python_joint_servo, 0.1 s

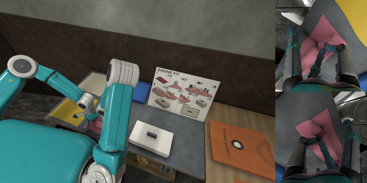R joints 138 32 -139 132 -68 23 172, 317 -146 45, 1 0 -100, -11 99 0, 0, tips 0 -15 122, 75 0 122, 0 -2 123, -78 0 121. L joints 126 15 -113 103 -61 45 170, 337 -31 43, 1 0 -100, 22 98 0, 0, tips 0 21 123, 81 0 120, 0 7 122, -75 0 122. Torso joints 361. Base. Camera -24 -373 782, 68 12 -72, 20 -98 3
right.servo_j([2.415, 0.553, -2.429, 2.298, -1.193, 0.395, 2.993])
right.gripper.move(0.000)
right.move_thumb(0.000, -0.015, 0.122)
right.move_index(0.075, 0.000, 0.122)
right.move_middle(0.000, -0.002, 0.123)
right.move_ring(-0.078, 0.000, 0.121)
left.servo_j([2.206, 0.267, -1.972, 1.805, -1.071, 0.792, 2.974])
left.gripper.move(0.000)
left.move_thumb(0.000, 0.021, 0.123)
left.move_index(0.081, 0.000, 0.120)
left.move_middle(0.000, 0.007, 0.122)
left.move_ring(-0.075, 0.000, 0.122)
torso.move(0.361)
base.move(0.000, 0.000, 0.000)

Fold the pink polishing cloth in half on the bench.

right.servo_j([2.409, 0.567, -2.423, 2.289, -1.183, 0.412, 2.973])
right.move_thumb(0.000, -0.006, 0.117)
right.move_middle(0.000, -0.017, 0.113)
left.servo_j([2.229, 0.258, -1.994, 1.796, -1.030, 0.773, 2.942])
left.move_thumb(0.000, 0.011, 0.118)
left.move_index(0.085, 0.000, 0.117)
left.move_middle(0.000, 0.020, 0.114)
